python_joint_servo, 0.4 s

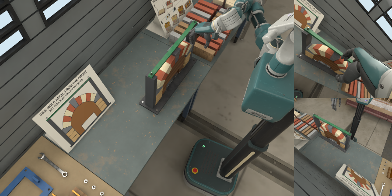R joints 84 62 -56 144 72 -107 80, 392 -168 442, 1 -1 -100, 99 -15 1, 60, tips 15 9 124, 24 84 125, 7 84 125, -10 40 66, -21 39 59. Torso joints 884. Base. Camera 263 738 1369, 21 -47 -86, -91 -42 1
arm.servo_j([1.458, 1.087, -0.974, 2.508, 1.260, -1.866, 1.397])
arm.gripper.move(0.060)
arm.move_thumb(0.015, 0.009, 0.124)
arm.move_index(0.024, 0.084, 0.125)
arm.move_middle(0.007, 0.084, 0.125)
arm.move_ring(-0.010, 0.040, 0.066)
arm.move_little(-0.021, 0.039, 0.059)
torso.move(0.884)
base.move(0.000, 0.000, 0.000)

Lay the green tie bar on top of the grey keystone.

finish()
